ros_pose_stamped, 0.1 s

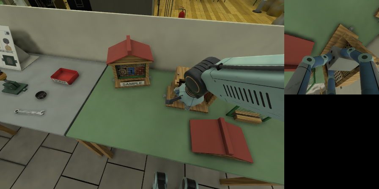R 396 86 167, 39 -10 -92, 92 2 39, 33, tips 0 -8 145, 28 16 146, -29 16 146. Base. Camera 55 224 600, 61 12 -79, 19 -98 0
pose: {position: {x: 0.3959, y: 0.0865, z: 0.1671}, orientation: {x: 0.694, y: 0.691, z: 0.103, w: 0.177}}
gripper: {position: 0.0328}
thumb: {thumb_x: 0.0000, thumb_y: -0.0076, thumb_z: 0.1447}
index: {index_x: 0.0281, index_y: 0.0161, index_z: 0.1462}
middle: {middle_x: -0.0293, middle_y: 0.0157, middle_z: 0.1459}
base: {forward: 0.0000, left: 0.0000, turn_left: 0.000}

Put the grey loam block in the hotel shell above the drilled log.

pose: {position: {x: 0.3971, y: 0.0883, z: 0.1674}, orientation: {x: 0.693, y: 0.691, z: 0.104, w: 0.178}}
gripper: {position: 0.0176}
thumb: {thumb_x: 0.0000, thumb_y: 0.0014, thumb_z: 0.1397}
index: {index_x: -0.0109, index_y: 0.0051, index_z: 0.1242}
middle: {middle_x: 0.0097, middle_y: 0.0047, middle_z: 0.1249}
